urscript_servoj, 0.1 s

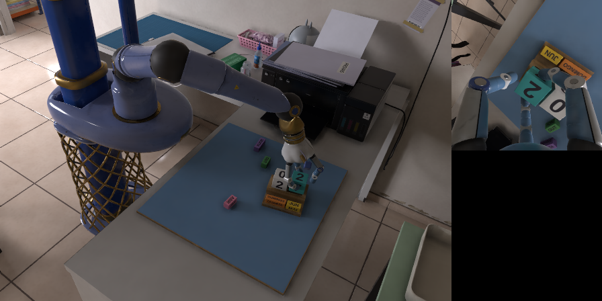R joints 36 61 59 93 -74 47 -138, 649 29 92, 33 4 -94, -93 -14 -34, 44, tips 0 -27 145, 29 14 146, -29 14 146. Torso joints 506. Base. Camera 777 -775 872, -33 68 -66, 88 47 4
servoj([0.6210, 1.0593, 1.0332, 1.6296, -1.2882, 0.8118, -2.4036])
rq_move(175)
set_thumb([0.000, -0.027, 0.145])
set_index([0.029, 0.014, 0.146])
set_middle([-0.029, 0.014, 0.146])
set_torso([0.506])
set_base([0.000, 0.000, 0.0000])

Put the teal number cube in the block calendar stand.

servoj([0.6254, 1.0558, 1.0284, 1.6438, -1.2934, 0.8050, -2.3951])
rq_move(202)
set_thumb([0.000, -0.026, 0.145])
set_index([0.021, 0.013, 0.144])
set_middle([-0.021, 0.012, 0.144])
